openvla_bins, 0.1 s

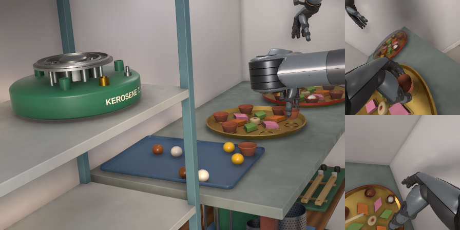R 538 -325 2088, 7 96 27, -18 -25 95, 96, tips 17 -13 122, 29 106 123, 6 107 125, -18 107 121. L 411 -18 1741, 6 96 29, -42 28 -86, 47, tips 16 -13 124, 26 -77 125, 6 -76 125, -13 -41 60. Base. Camera 568, -7 -96 -29

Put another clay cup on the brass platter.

128 128 128 128 128 128 255 128 128 128 128 128 128 128 128 128 128 128 128 129 133 131 128 128 128 86 128 128 128 128 128 128 128 128 128 128 128 128 128 128 128
